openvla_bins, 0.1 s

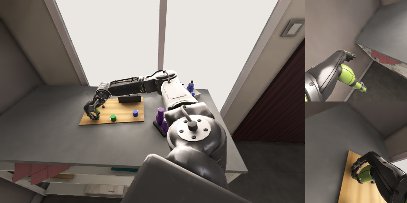R -330 92 715, 0 75 66, -98 -12 14, 8, tips 14 35 124, 24 56 126, 7 59 125, -10 41 60, -21 41 55. L -546 205 278, 0 75 66, 89 30 -35, 96, tips 15 12 123, 21 -106 124, 4 -106 125, -13 -107 122, -28 -104 102. Base. Head -63 41. Camera 570, 0 -75 -66

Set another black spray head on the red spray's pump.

137 121 127 128 136 135 0 128 128 128 128 128 128 128 128 128 128 128 128 128 128 128 128 128 128 128 128 128 255 128 128 128 128 128 128 128 128 128 128 128 128 128 128 128 128 128 128 128 128
